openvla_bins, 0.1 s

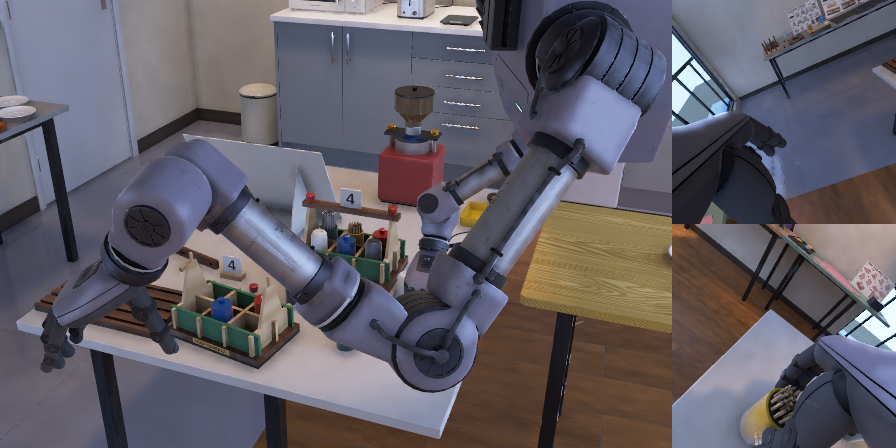R 204 199 1621, 1 90 44, -37 41 -83, 37, tips 15 20 124, 23 73 125, 5 72 126, -11 40 63, -27 38 57. L -243 133 836, 10 81 58, 98 1 -18, 96, tips 15 12 123, 26 -105 124, 5 -106 125, -16 -106 122, -40 -102 103. Base. Camera 966, -1 -90 -44

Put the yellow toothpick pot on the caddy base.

127 121 125 128 130 129 59 128 129 128 128 127 128 128 127 128 128 128 128 128 128 127 128 128 128 128 128 128 255 128 128 128 128 128 128 128 128 128 128 128 128 128 128 128 128 128 128
